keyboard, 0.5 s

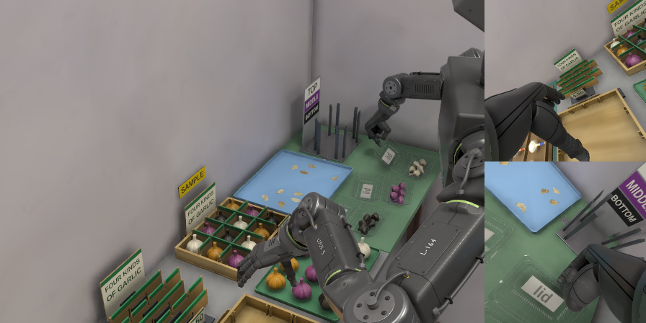R 405 968 1698, 30 94 -16, -83 34 44, 0, tips 17 37 67, 14 40 105, 5 36 63, -8 34 56, -19 33 50. L 30 835 934, 0 100 0, 98 0 -22, 81, tips 13 10 103, 18 -89 104, 3 -90 105, -11 -90 102, -24 -88 86. Base. Camera 1033, -1 52 86, 100 3 0

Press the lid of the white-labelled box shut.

R> d40 r34 s20
